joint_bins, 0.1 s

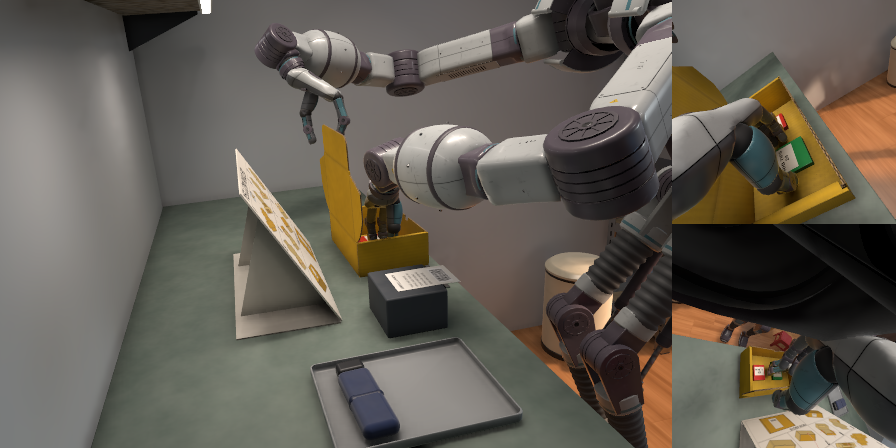R joints 100 34 -61 79 113 -111 -111, 730 -147 264, 8 20 -98, -93 37 0, 39, tips 21 28 153, 30 88 155, 6 88 154. L joints 89 45 -84 110 78 -48 -19, 610 28 30, 0 0 -100, -20 98 -1, 59, tips 21 -18 153, 29 -97 154, 6 -98 154. Torso joints 441. Base. Camera 751 1185 489, -2 -95 -32, -100 5 -8

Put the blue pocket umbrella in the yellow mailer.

128 128 128 128 128 128 128 83 128 128 128 128 128 128 128 128 128 132 130 130 133 130 124 132 126 128 128 128 128 128 128 128 128 128 128 128 128 128
